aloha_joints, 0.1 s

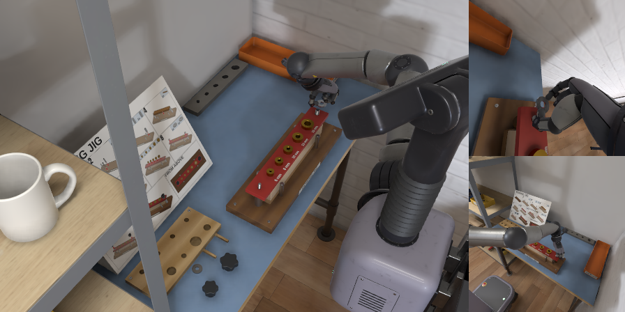R joints 145 72 10 82 81 91 -46, 358 -558 114, 1 0 -100, -68 -73 0, 14, tips 14 20 91, 14 56 92, 5 38 54, -8 35 49. Torso joints 809. Base. Camera 65 543 1113, 31 -59 -74, -88 -47 0
[2.530, 1.259, 0.166, 1.430, 1.413, 1.584, -0.811, 0.17, 0.014, 0.020, 0.091, 0.014, 0.056, 0.092, 0.005, 0.038, 0.054, -0.008, 0.035, 0.049, 0.809, 0.000, 0.000, 0.000]

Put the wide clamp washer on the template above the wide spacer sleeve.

[2.515, 1.238, 0.184, 1.484, 1.449, 1.621, -0.725, 0.00, 0.014, 0.023, 0.090, 0.015, 0.051, 0.090, 0.005, 0.038, 0.054, -0.008, 0.035, 0.049, 0.809, 0.000, 0.000, 0.000]
